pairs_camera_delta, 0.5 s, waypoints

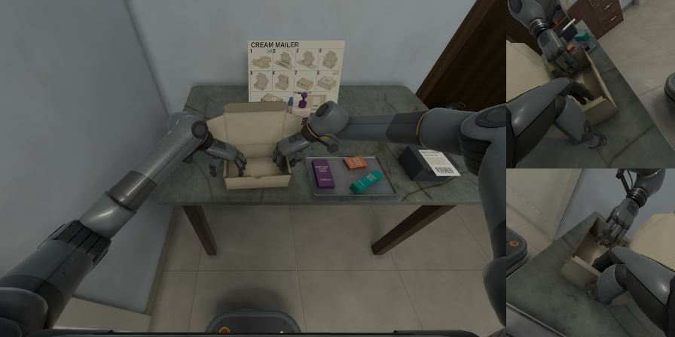R 118 -7 720, 1 65 76, -100 2 -1, 3, tips 17 39 121, 25 58 123, 6 59 123, -14 61 120. L -89 13 704, -3 66 75, -99 10 -13, 74, tips 17 -2 124, 28 -92 125, 6 -94 125, -17 -92 121. Base. Head 0 50. Camera 1332, 0 -64 -76

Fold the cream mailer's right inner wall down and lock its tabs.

R: position x=+1 y=+4 z=+5 grip=-3 thumb thumb_x=+2 thumb_y=+15 thumb_z=-6 index index_x=-1 index_y=-10 index_z=-4 middle middle_x=+0 middle_y=-6 middle_z=-3 ring ring_x=+0 ring_y=-3 ring_z=+0 | L: position x=+19 y=-35 z=-63 rotation rx=+2.2 ry=-6.4 rz=-14.3 grip=-24 thumb thumb_x=+0 thumb_y=-11 thumb_z=+0 index index_x=-1 index_y=+12 index_z=+0 middle middle_x=+0 middle_y=+13 middle_z=-1 ring ring_x=+1 ring_y=+14 ring_z=+0 | base forward=+0 left=+0 turn_left=+0.0 | head pan=+0.0 tilt=-0.1
